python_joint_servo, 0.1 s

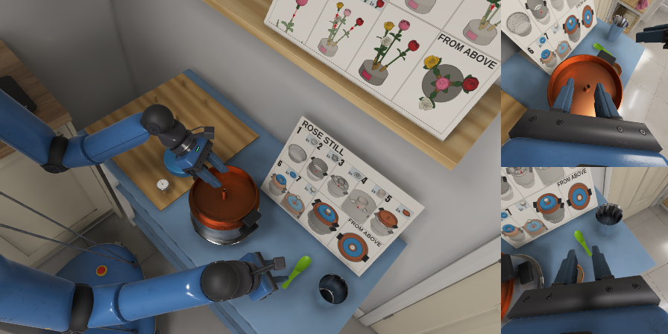R joints 18 9 106 14 -73 162, 612 -340 185, 69 1 -72, 1 -100 0, 30. L joints -23 15 109 15 -82 162, 573 -55 241, 50 -48 -72, -70 -72 0, 40. Torso joints 754. Base. Camera 389 -522 1050, 28 47 -83, 90 -42 6
right.servo_j([0.321, 0.161, 1.846, 0.236, -1.280, 2.831])
right.gripper.move(0.030)
left.servo_j([-0.403, 0.262, 1.895, 0.255, -1.432, 2.832])
left.gripper.move(0.040)
torso.move(0.754)
base.move(0.000, 0.000, 0.000)

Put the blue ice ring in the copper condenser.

right.servo_j([0.321, 0.161, 1.847, 0.236, -1.281, 2.832])
left.servo_j([-0.340, 0.231, 1.996, 0.245, -1.544, 2.852])
left.gripper.move(0.066)
